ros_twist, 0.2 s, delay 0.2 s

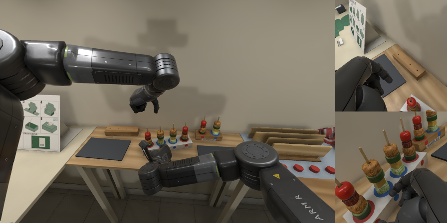R 497 141 58, 60 55 -57, 68 -74 0, 30, tips 15 16 124, 15 78 126, 6 44 74, -10 40 66, -22 39 59. L 509 167 281, 34 -5 -94, -15 -99 0, 36, tips 15 -12 124, 15 -82 126, 6 -44 74, -10 -40 66, -22 -39 59. Base. Camera 89 17 549, 83 14 -54, 16 -99 0

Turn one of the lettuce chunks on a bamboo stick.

right_twist: {linear: {x: 0.015, y: 0.005, z: -0.007}, angular: {x: 0.00, y: 0.00, z: 0.00}}
right_gripper: {position: 0.030}
right_thumb: {thumb_x: 0.000, thumb_y: 0.000, thumb_z: 0.000}
right_index: {index_x: 0.000, index_y: 0.000, index_z: 0.000}
right_middle: {middle_x: 0.000, middle_y: 0.000, middle_z: 0.000}
right_ring: {ring_x: 0.000, ring_y: 0.000, ring_z: 0.000}
right_little: {little_x: 0.000, little_y: 0.000, little_z: 0.000}
left_twist: {linear: {x: 0.000, y: 0.000, z: 0.000}, angular: {x: 0.00, y: 0.00, z: 0.00}}
left_gripper: {position: 0.037}
left_thumb: {thumb_x: 0.000, thumb_y: 0.000, thumb_z: 0.000}
left_index: {index_x: 0.000, index_y: 0.000, index_z: 0.000}
left_middle: {middle_x: 0.000, middle_y: 0.000, middle_z: 0.000}
left_ring: {ring_x: 0.000, ring_y: 0.000, ring_z: 0.000}
left_little: {little_x: 0.000, little_y: 0.000, little_z: 0.000}
cmd_vel: {linear: {x: 0.000, y: 0.000}, angular: {z: 0.00}}
